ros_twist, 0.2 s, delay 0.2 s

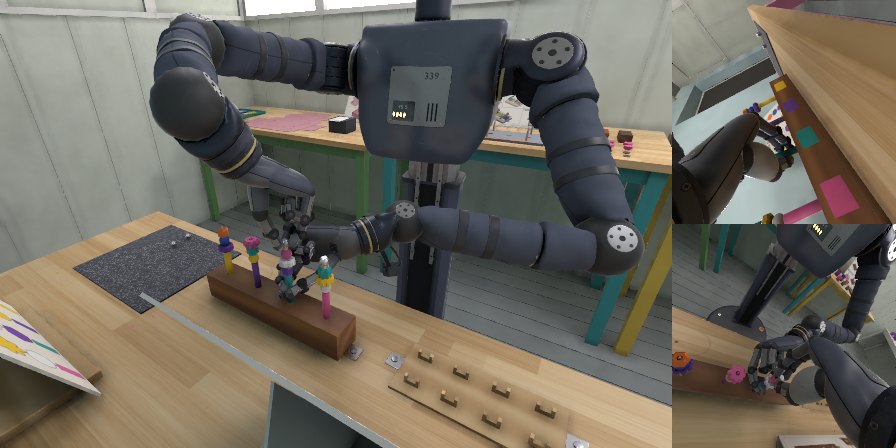R 518 -77 152, 6 4 -100, -91 40 -4, 4, tips 15 37 124, 24 56 125, 6 57 125, -10 43 56, -22 42 51. L 523 -74 67, 96 -12 -25, 12 99 0, 0, tips 15 -39 123, 24 -54 125, 8 -49 124, -10 -43 56, -22 -42 51. Base. Camera 885 204 407, -79 -41 -46, -45 89 -3

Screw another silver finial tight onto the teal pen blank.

right_twist: {linear: {x: -0.001, y: -0.003, z: 0.003}, angular: {x: 0.13, y: 0.08, z: -2.01}}
right_gripper: {position: 0.000}
right_thumb: {thumb_x: 0.000, thumb_y: 0.000, thumb_z: 0.000}
right_index: {index_x: 0.000, index_y: 0.000, index_z: 0.000}
right_middle: {middle_x: 0.000, middle_y: 0.000, middle_z: 0.000}
right_ring: {ring_x: 0.000, ring_y: 0.000, ring_z: 0.000}
right_little: {little_x: 0.000, little_y: 0.000, little_z: 0.000}
left_twist: {linear: {x: 0.000, y: 0.000, z: 0.000}, angular: {x: 0.00, y: 0.00, z: 0.00}}
left_gripper: {position: 0.000}
left_thumb: {thumb_x: 0.000, thumb_y: 0.000, thumb_z: 0.000}
left_index: {index_x: 0.000, index_y: 0.000, index_z: 0.000}
left_middle: {middle_x: 0.001, middle_y: -0.003, middle_z: 0.008}
left_ring: {ring_x: 0.000, ring_y: 0.000, ring_z: 0.000}
left_little: {little_x: 0.000, little_y: 0.000, little_z: 0.000}
cmd_vel: {linear: {x: 0.000, y: 0.000}, angular: {z: 0.00}}
